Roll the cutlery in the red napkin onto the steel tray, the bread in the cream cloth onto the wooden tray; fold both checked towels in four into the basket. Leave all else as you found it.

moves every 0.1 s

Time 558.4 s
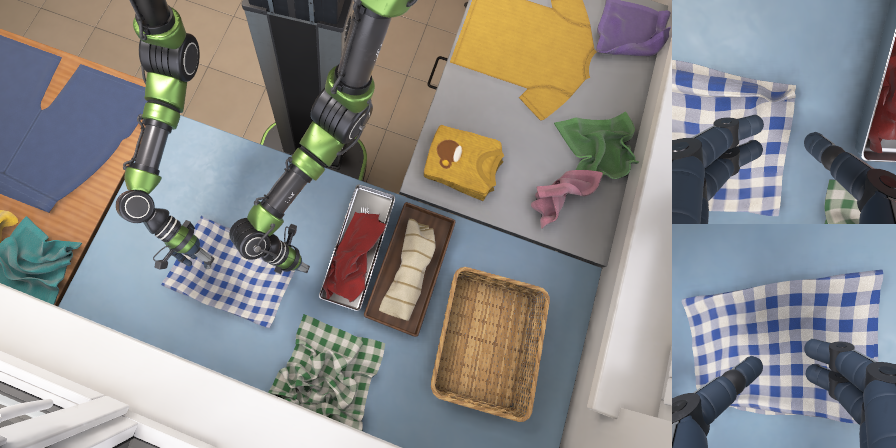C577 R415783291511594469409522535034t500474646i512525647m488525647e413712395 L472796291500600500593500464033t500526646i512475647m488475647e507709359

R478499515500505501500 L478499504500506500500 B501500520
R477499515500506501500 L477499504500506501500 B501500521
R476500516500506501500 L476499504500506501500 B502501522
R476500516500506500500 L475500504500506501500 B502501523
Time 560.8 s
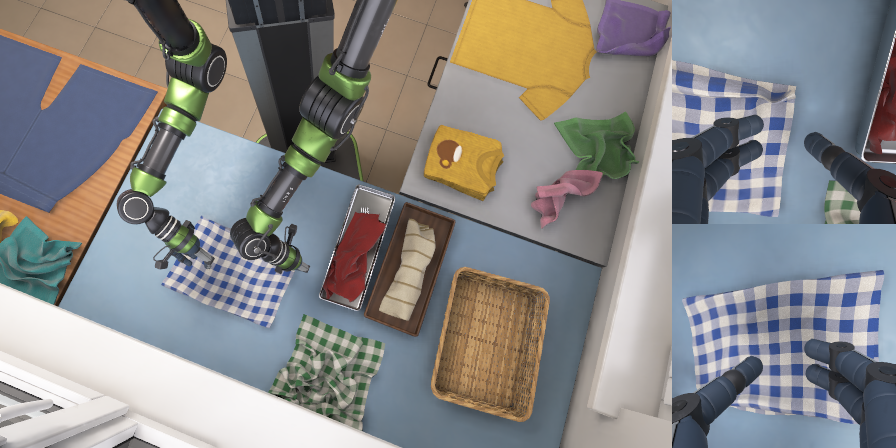C577 R415783291511594469409522534034t500474646i512525647m488525647e428712390 L472796291500600500593500465033t500526646i512475647m488475647e502698357

R483499512500505501500 L483499503500505500500 B501500515
R484499511500504501500 L484499502 B501500514
R486499510500503500500 L486500503500503500500 B501500512
R487499509500503500500 L487499502499503500500 B501500511
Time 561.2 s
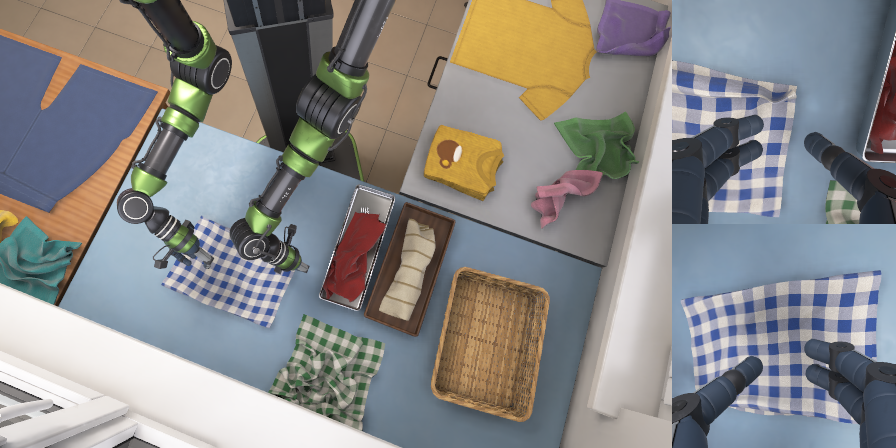C577 R414783291510594469409522535034t500474646i512525647m488525647e431711389 L472796291500600500593500464033t500526646i512475647m488475647e501696356

R490499508 L489499502499503500500 B501500509
R491499507500503500500 L491499502 B500500508
R493499506 L493499502500502500500 B500500506
R494499505 L495499502 B500500505
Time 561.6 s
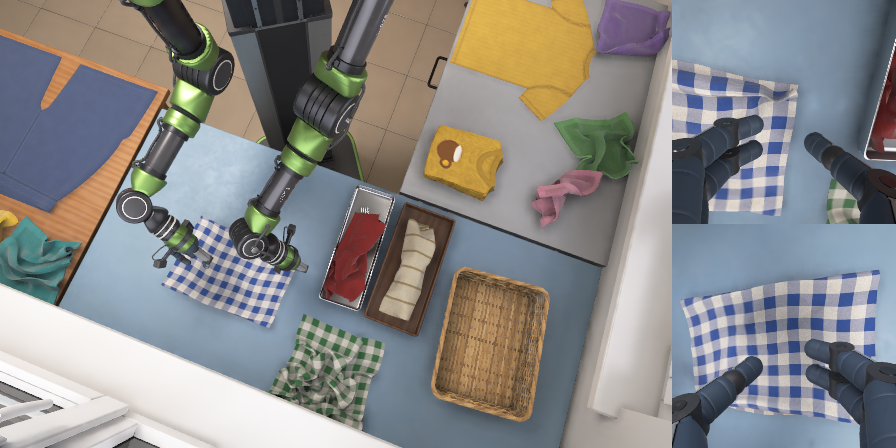C577 R414783291510594469409522535034t500474646i512525647m488525647e433711388 L472796291500600500593500464033t500526646i512475647m488475647e500694356

L496499502 B501500503
L498499502500501501500
hold
hold
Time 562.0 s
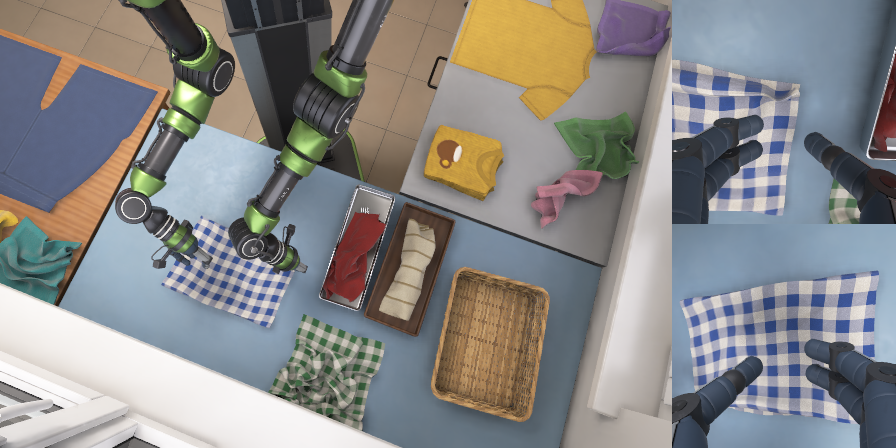C577 R414783291510594469409522535034t500474646i512525647m488525647e433711387 L471796291500600500593500463033t500526646i512475647m488475647e500694355

R500499502 L501499501500500500500
hold
hold
hold
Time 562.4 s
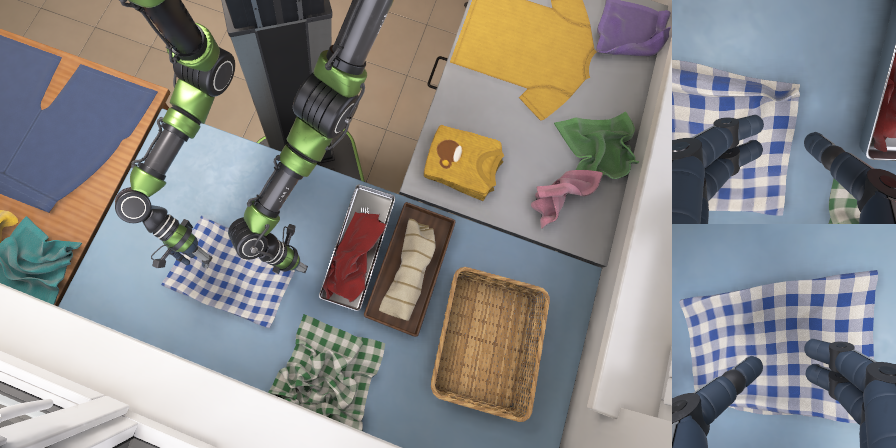C577 R413783291510594469409522535034t500474646i512525647m488525647e433711387 L471796291500600500593500463033t500526646i512475647m488475647e499694355

hold
hold
Le502504502
R501498501e501505501 Le504510505
Re501510502 L501498502e506517508
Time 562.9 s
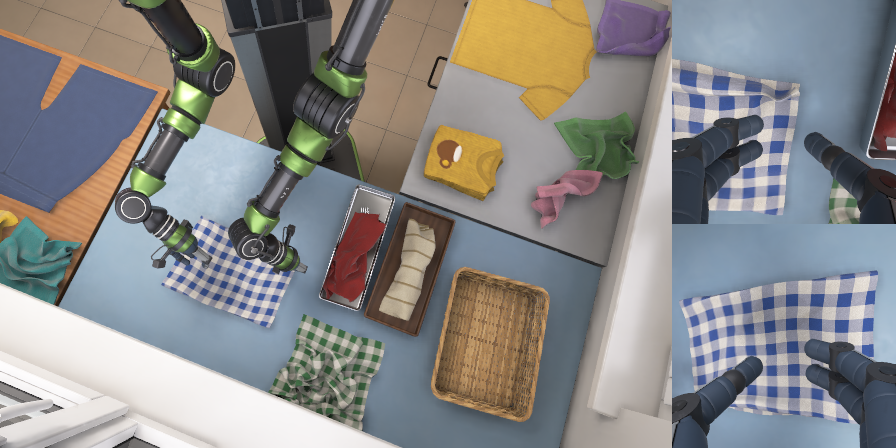C577 R413783291510594469409522535034t500474646i512525647m488525647e433712388 L471796291500600500593500463033t500526646i512475647m488475647e500695356

Re501514503 Le508523510
Re502518503 Le509528512
Re502521503 Le509532512
Re502524503 Le509534512
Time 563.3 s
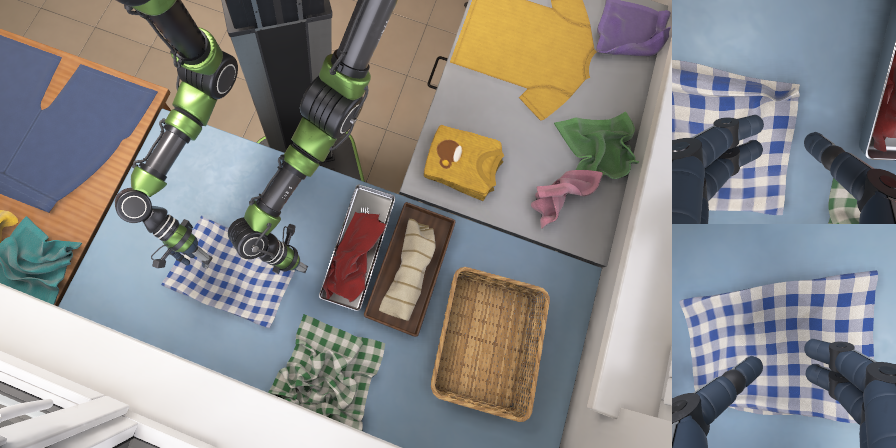C577 R413783291510594469409522535034t500474646i512525647m488525647e434716389 L471796291500600500593500463033t500526646i512475647m488475647e503703359

Re502526503 Le509535511
Re502527503 Le508535510
Re501528502 Le507534508
Re501528502 Le506533507
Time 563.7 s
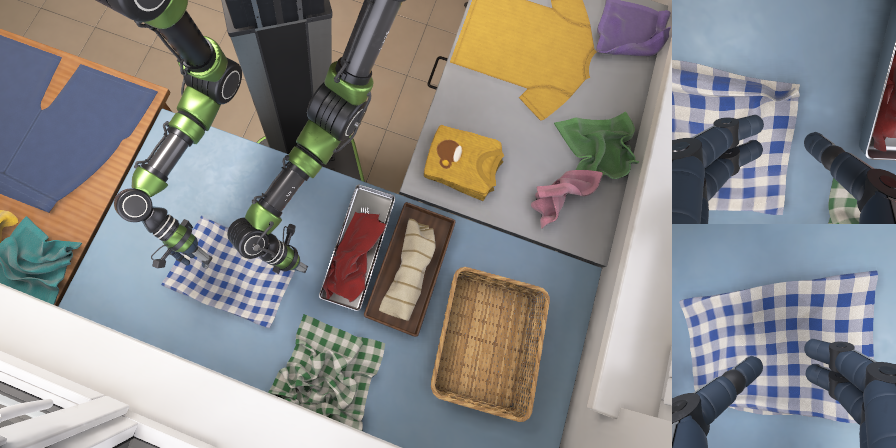C577 R413783291510594469409522535034t500474646i512525647m488525647e434725390 L471796291500600500593500463033t500526646i512475647m488475647e505714363

Re501528501 Le505532506
Re500527501 L501500501e504531505
Re500525500 Le503527503
Re500522500 Le502523502
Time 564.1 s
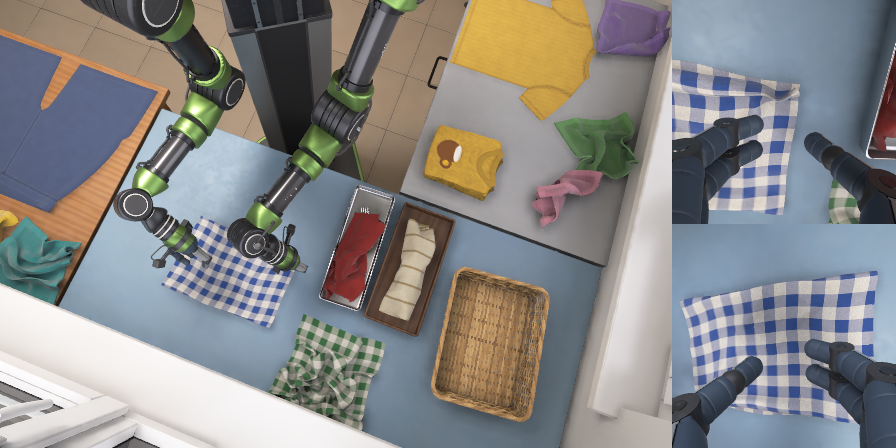C577 R413783291510594469409522535034t500474646i512525647m488525647e434733390 L471796291500600500593500463033t500526646i512475647m488475647e507724365

R501500502e500517499 Le501518502
Re500513499
hold
L500500501
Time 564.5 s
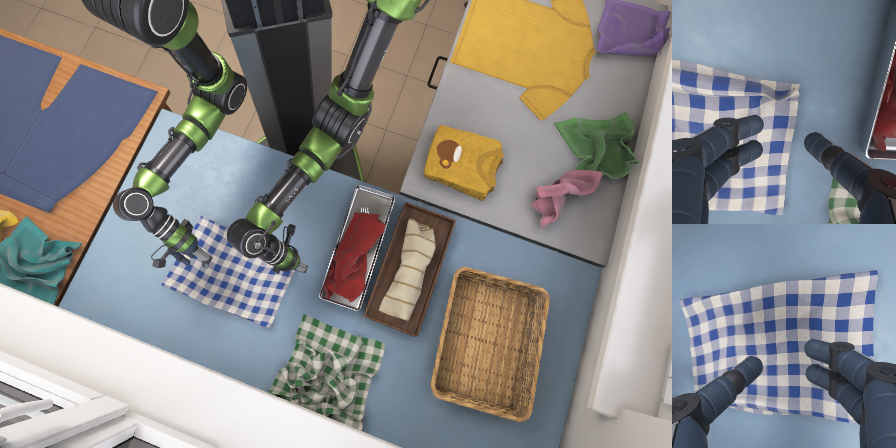C577 R413783291510594469409522535034t500474646i512525647m488525647e435738390 L471796291500600500593500463033t500526646i512475647m488475647e507729365

hold
hold
L501505501
L500510501500500501500
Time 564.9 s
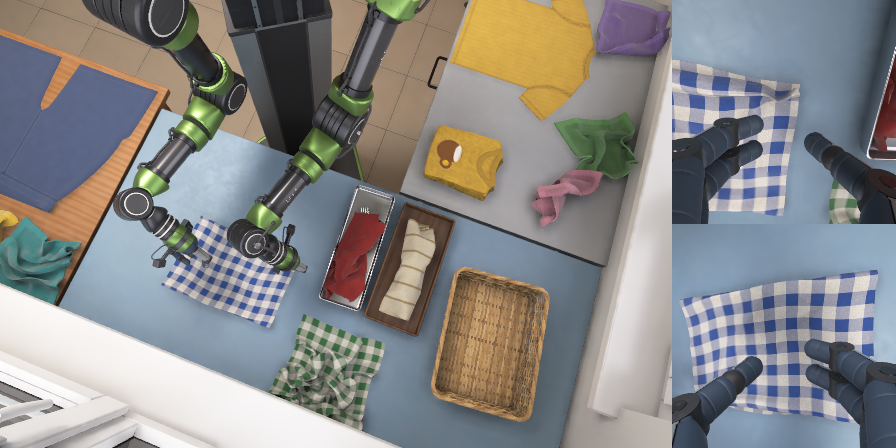C577 R413783291510594469409522535034t500474646i512525647m488525647e435738390 L471797291500600500593500463033t500526646i512475647m488475647e507729365

L500517501
L500522501501500502500
L500526501501500502500
L499527501501500503500
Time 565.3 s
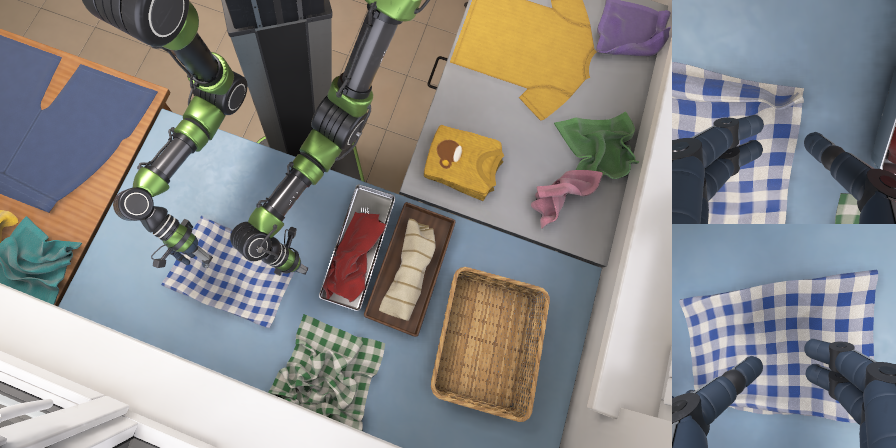C577 R413783291510594469409522535034t500474646i512525647m488525647e435738390 L471804291498600501593502463033t500526646i512475647m488475647e507728364

L499525501
L500523501500500502500
L500519501
L501515502
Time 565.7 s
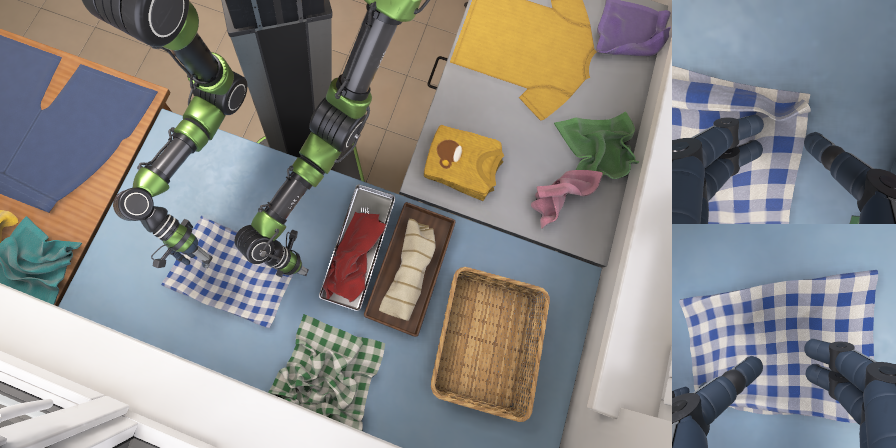C577 R413783291510594469409522535034t500474646i512525647m488525647e435738390 L470810291496600502593504463033t500526646i512475647m488475647e506727362

L500511502
L500508501
hold
hold
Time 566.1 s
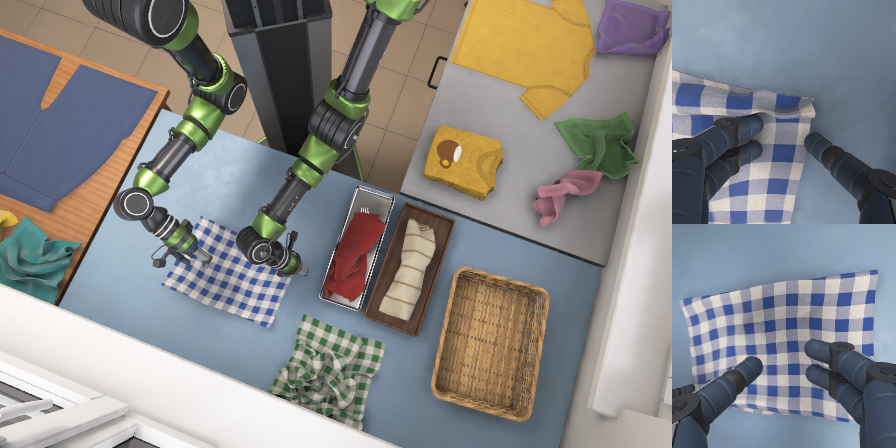C577 R413783291510594469409522535034t500474646i512525647m488525647e435738390 L470813291496600502593504463033t500526646i512475647m488475647e505727361

L501500501
Lt500501500
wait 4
L501500501
hold
hold
hold
L501500501
L501501501
L501502501t500501500
hold
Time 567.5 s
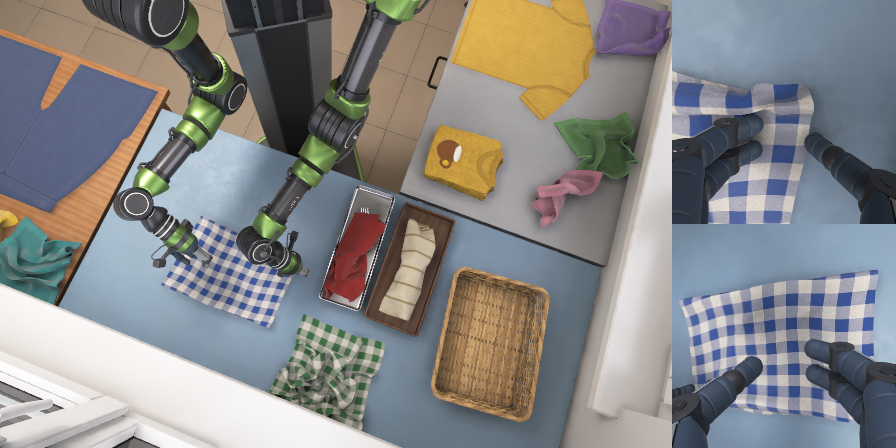C577 R413783292510594469409522535034t500474646i512525647m488525647e435738390 L470814291496600501593504463033t500526645i512475647m488475647e505727361

L501502501
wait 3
Lt500498500i500503500m500503500
Lt500492498i500507498m500507498
L500502501t500485496i500512497m500512497
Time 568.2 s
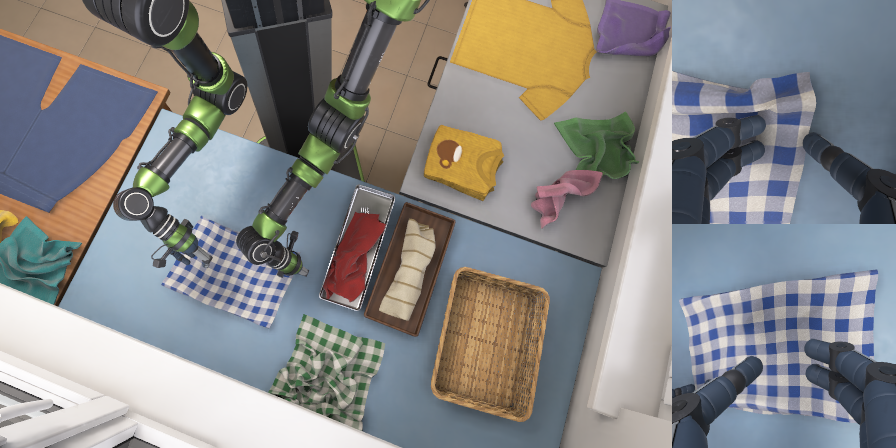C577 R413783292510594469409522535034t500474646i512525647m488525647e434738390 L471814291496600501593504464030t500524645i512477646m488477646e505726361

Lt500486496i500511497m500511497
Lt500489497i500509498m500509498
R500499501 L500501502t500497500i500504500m500504500
Lt500501502i500501501m500502501
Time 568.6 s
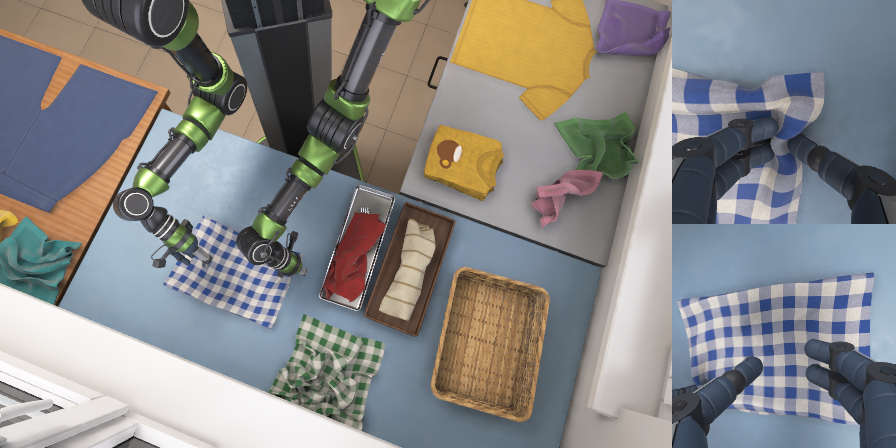C577 R413783291510594469409522535034t500474646i512525647m488525647e435738390 L470814291496600501593504463008t500512642i512487644m488486644e505726361

L501502502t500502502i500499502m500501501
Lt500502501m500500501
Lt500502501
Li500497501m500499501
L501502502t500505501i500495501m500496501
Lt500507502i500493502m500494502
Lt500508502i500492502m500493502
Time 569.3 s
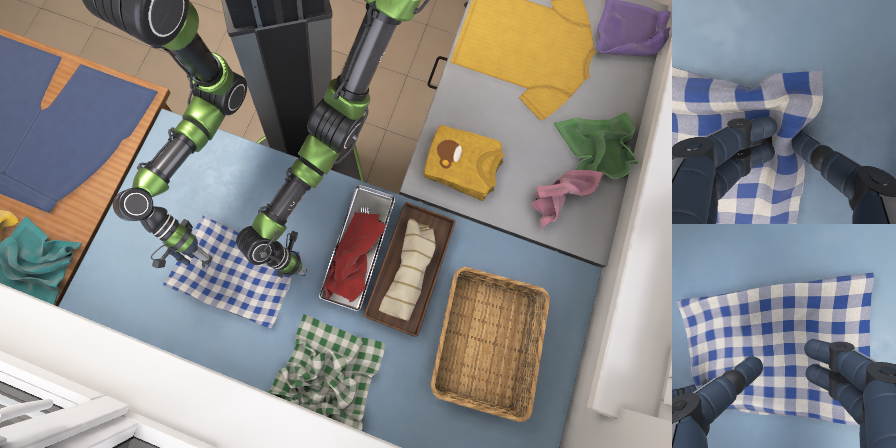C577 R413783291510594469409522535034t500474646i512525647m488525647e434738390 L470814291496600501593504463014t500516644i512485645m488485645e505726361

R501499501 Lt500508502i500492502m500492502
Lt500508502i500493502m500493502
L501503502t500506502
L500502502t500506502
Lt500499500i500501500m500501500
Lt500490497i500508498m500509498
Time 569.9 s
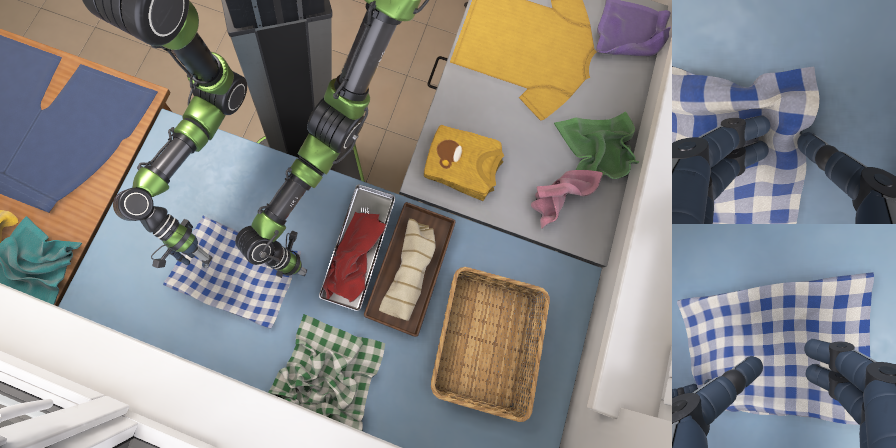C577 R413783291510594469409522535034t500474646i512525647m488525647e434738390 L470814291496600501593504463022t500520645i512480646m488480647e504726361

Lt500482493i500514495m500515495
Lt500481492i500515494m500516494
L501501502i500512496m500512495
L500501502t500492497i500507498m500510497
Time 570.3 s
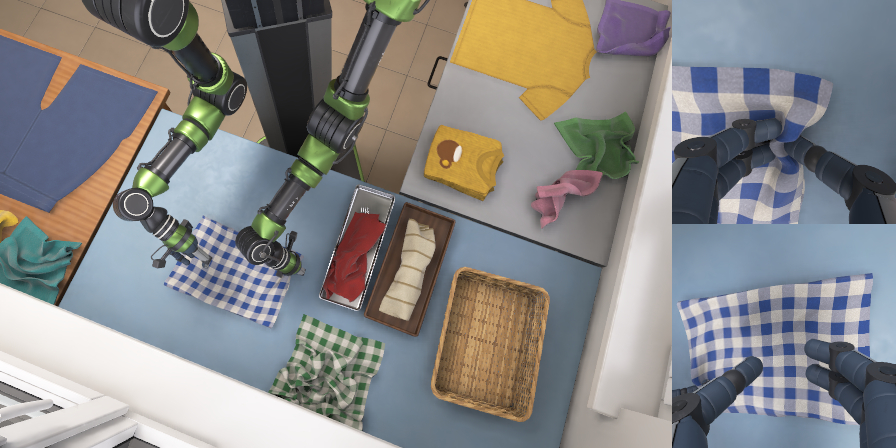C577 R413783291510594469409522535034t500474646i512525647m488525647e434738390 L470814291496600501593504463002t500508641i512490643m488487644e504726361

Lt500496499i500504499m500508498
L500501502t500500502i500501501m500504500
Lt500502502i500499501m500502500
L501502502t500503502i500498502m500500501
Lt500502502
Lt500503502i500496502m500498502
L501503502
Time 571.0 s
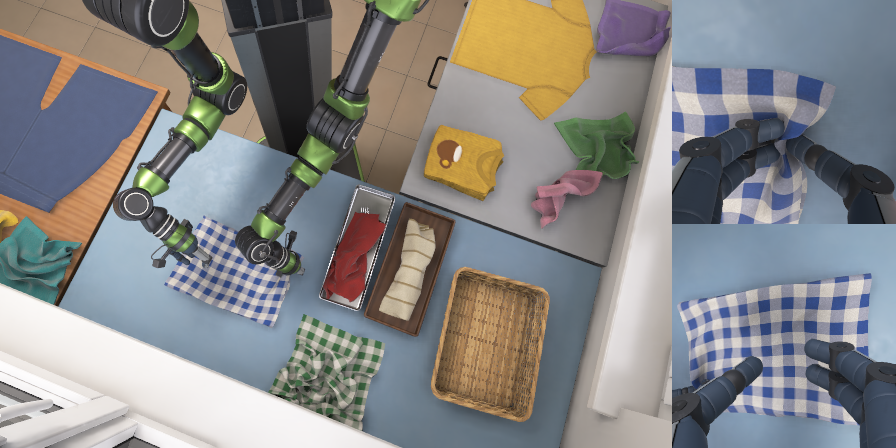C577 R413783291510594469409522535034t500474646i512525647m488525647e434738390 L469814291496600501593504463002t500510643i512492644m488490644e504726361

Lt500504502i500495502m500497502
L500503502m500496502
L500502502t500504502i500496502
Lt500501501i500498501m500498501
L500502502t500495498i500503499m500503499
Lt500489495i500508497m500508497
Lt500488495i500508497m500509497
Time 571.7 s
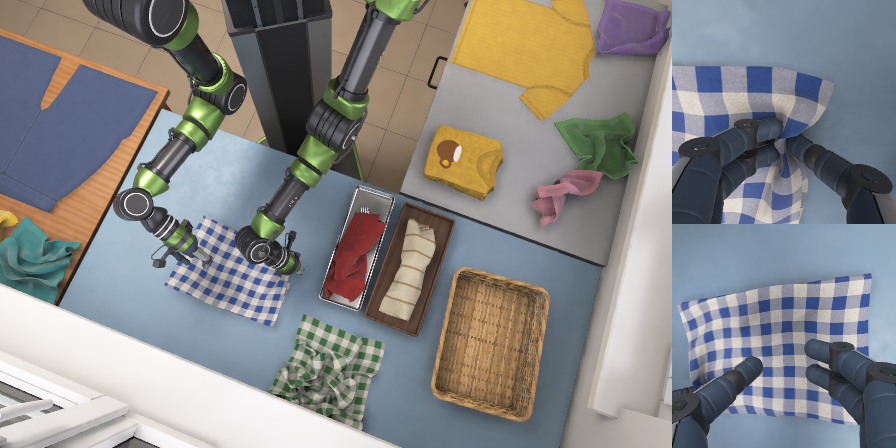C577 R413783291510594469409522535034t500474646i512525647m488525647e434738390 L469814291496600501593504464002t500509643i512491644m488490645e504726361

Lt500486493i500510496m500511496
L500501502t500486493i500511496m500511496
L500502502t500485492m500512495
hold
L500502502
hold
L500502502
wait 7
R502500499 L500501502500500501500
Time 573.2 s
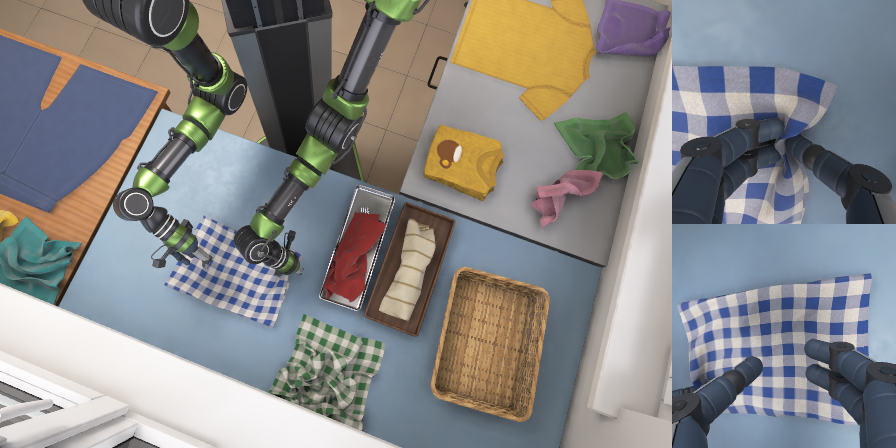C577 R413783291510594469409522535034t500474646i512525647m488525647e434738390 L469814292496600501593504463000t500509643i512492644m488492644e504726361

R503500497 L501500502499500502500
R506501493501500501500 L501499502497500504500
R508502489502500501500 L501497502496500506500
R511502485503500502500 L501495502494500508500
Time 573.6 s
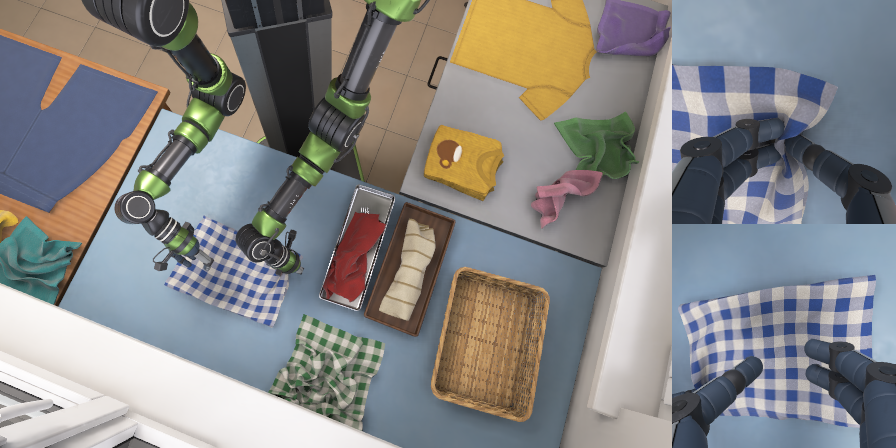C577 R415783289510595470409521535034t500474646i512525647m488525647e433738389 L468814292493600499593506463000t500509643i512492644m488492644e506728363

R513503482504500502500 L502493502493499509500
R516504480504500502500 L502491501492499510500
R519505478505500503500 L502492502492499510500
R523508474506500503500 L502493502492499510500
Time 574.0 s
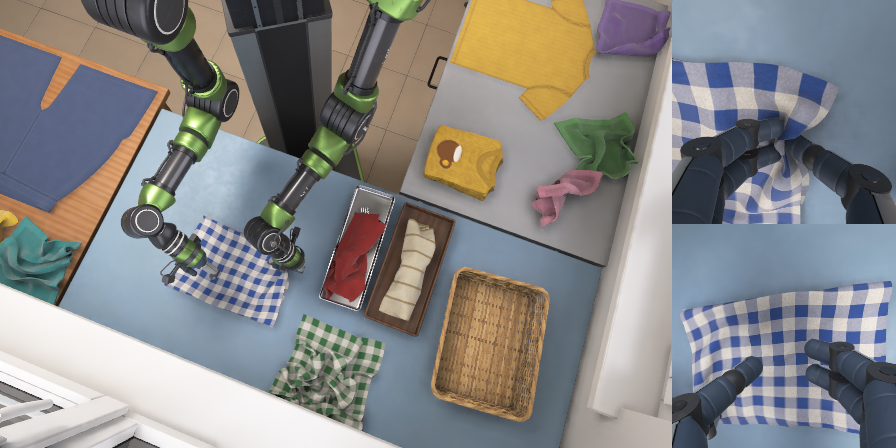C577 R419785283508596474408517536034t500474646i512525647m488525647e430739385 L469812292483598492592513463000t500508643i512491644m488492644e512732370

R528509471507499503500 L502495502492498510500
R533512468508499504500 L502496502493498510500
R536513465508499504500 L502497501493498510500
R538515465508499504500 L501497501493498509500
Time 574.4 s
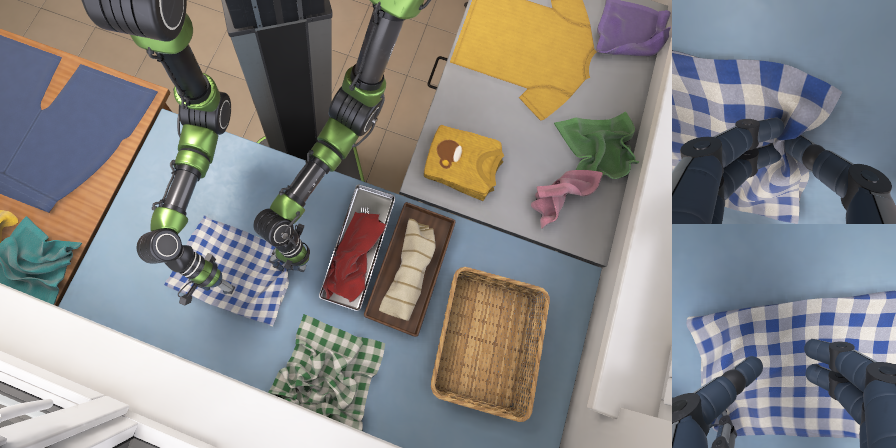C577 R428789274504598483407510537034t500474646i512525647m488525647e426740374 L469811292473595484591520464000t500508643i512491644m488492644e517735376

R539516467508500504500 L501497502493498508500
R539518471508500503500 L501498502495499507500
R540519474508500503500 L501499502496499505500
R540521477507500503500
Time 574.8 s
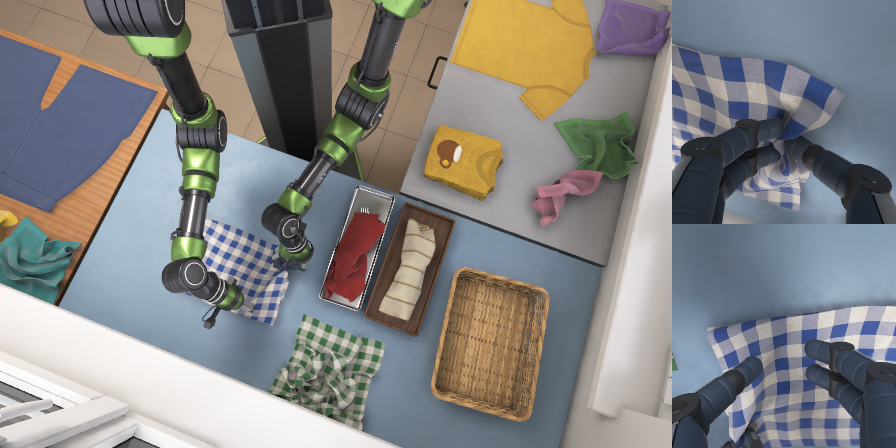C577 R440795264500600492407503537034t500474646i512525647m488525647e426738361 L469810292466591478590525464000t500508643i512491644m488492644e520737380

R540522480506500503500
R538522483506500502500
R534520485505500502500
R526515489504500501500
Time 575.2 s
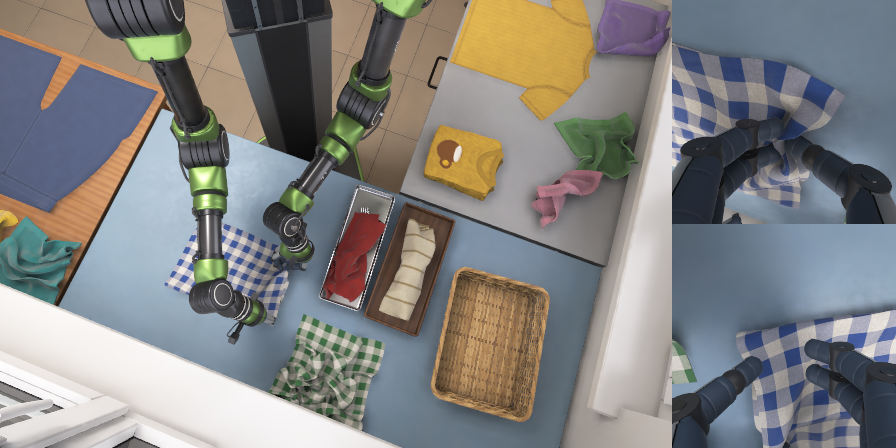C577 R451802257497600499407497537034t500474646i512525647m488525647e428736350 L469810292465591477590525464000t500508643i512491644m488492644e521737381

R519510493
R511505497501500500500
R506502499
hold
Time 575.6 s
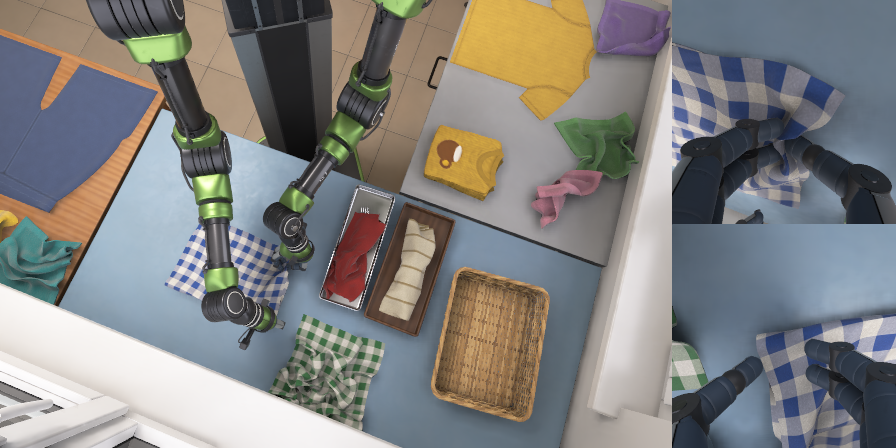C577 R456804255496600501407496537034t500474646i512525647m488525647e430735346 L469810292465591477590525464000t500508643i512491644m488492644e521737381

hold
hold
R501502501500499500500
R502505502
R504509503500498500500
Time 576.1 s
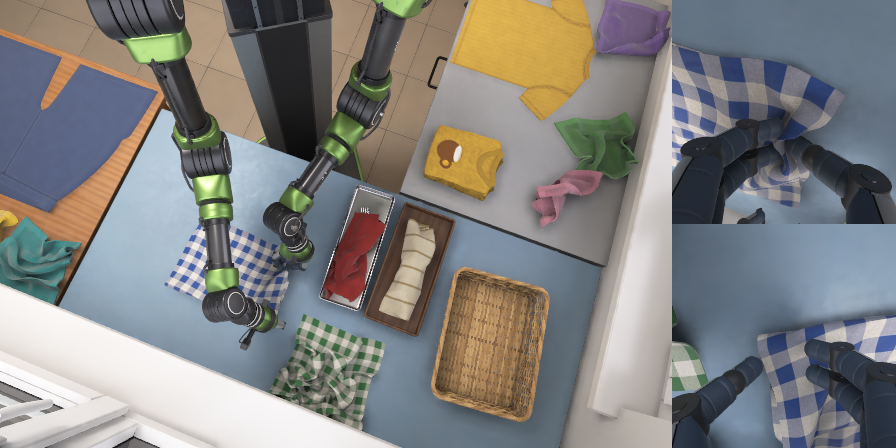C577 R456805255496600502407496537034t500474646i512525647m488525647e430735346 L469810292465591477590525464000t500508643i512491644m488492644e521737381

R505512504500498500500
R505513504500497500500
R504514503
R503512502
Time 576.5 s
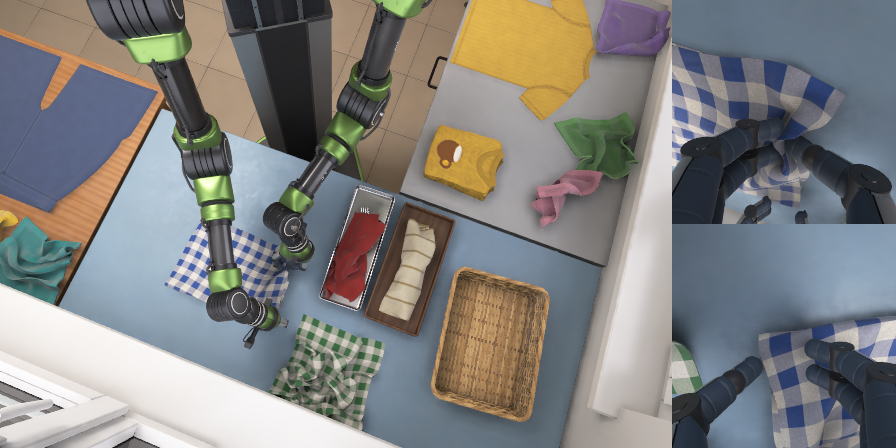C577 R457809256496600502406496534034t500474646i512525647m488525647e431734345 L469810292465591477590525464000t500508643i512491644m488492644e521737381

R502512502
R501509501
R501507501
hold
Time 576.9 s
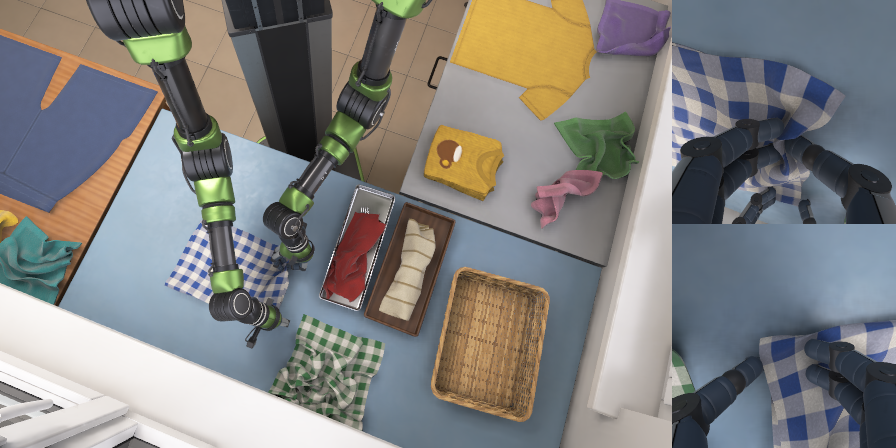C577 R458813256496600502406496534034t500474646i512525647m488525647e431734344 L469810292465591477590525464000t500508643i512491644m488492644e521737381

R501502501
hold
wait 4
R500499502
hold
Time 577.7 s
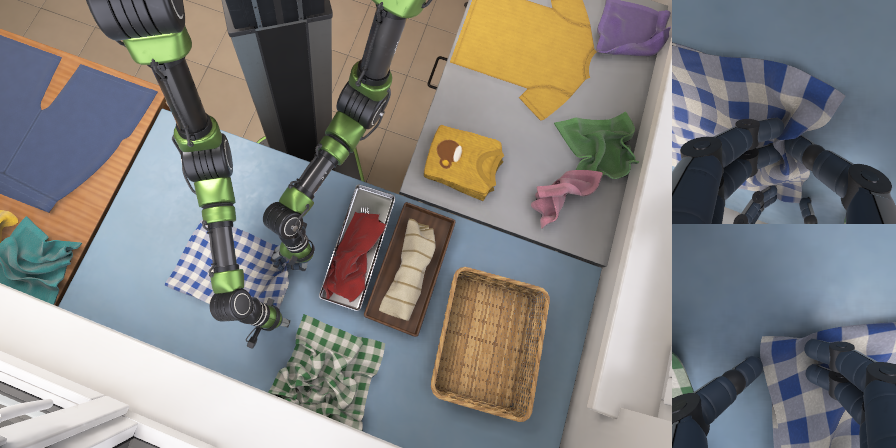C577 R458813256496600502406496534034t500474646i512525647m488525647e431734344 L469810292465591477590525464000t500508643i512491644m488492644e521737381

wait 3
R501500501
R501501501
R501502501
hold
R500502501
hold
hold
